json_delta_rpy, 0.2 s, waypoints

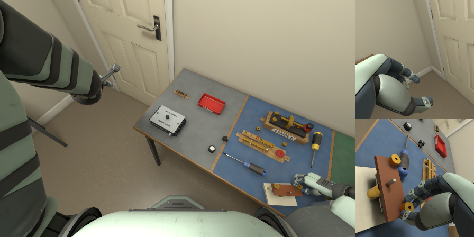R 219 -477 85, 0 0 -100, 82 58 0, 12, tips 12 27 104, 20 50 105, 5 52 105, -8 34 48. L 540 261 330, 53 -19 -83, -56 -81 -18, 18, tips 13 -18 105, 13 -61 106, 6 -37 62, -9 -34 55. Base. Head 0 58. Camera 121 -3 746, 53 0 -85, 0 -100 0

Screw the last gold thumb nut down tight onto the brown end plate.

{"right": {"position": {"x": 0.9, "y": -0.1, "z": 0.2}, "rotation": {"roll": 0.0, "pitch": 0.1, "yaw": -27.0}, "grip": 0.00, "thumb": {"thumb_x": 1.9, "thumb_y": 15.0, "thumb_z": -5.0}, "index": {"index_x": -1.1, "index_y": -5.4, "index_z": -1.7}, "middle": {"middle_x": -0.2, "middle_y": -6.1, "middle_z": -2.8}, "ring": {"ring_x": 0.0, "ring_y": 0.2, "ring_z": -0.3}}, "left": {"position": {"x": 0.2, "y": 0.1, "z": -0.1}, "thumb": {"thumb_x": -0.2, "thumb_y": -0.2, "thumb_z": 0.2}, "index": {"index_x": -0.3, "index_y": -0.6, "index_z": -0.1}, "middle": {"middle_x": 0.0, "middle_y": -0.1, "middle_z": 0.2}, "ring": {"ring_x": 0.0, "ring_y": 0.0, "ring_z": 0.1}}, "head": {"pan": -0.1, "tilt": -0.1}}
